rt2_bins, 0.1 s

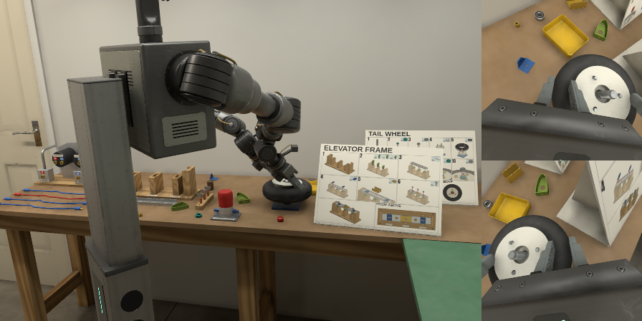R 612 72 911, 63 -10 -77, -16 -99 1, 29. L 637 238 910, 63 -9 -77, -15 -99 -1, 29. Base. Camera -381 -1099 1444, 51 81 -27, 84 -55 -5

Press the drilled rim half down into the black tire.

0 128 127 127 128 128 128 184 128 129 128 128 128 128 185 128 128 128
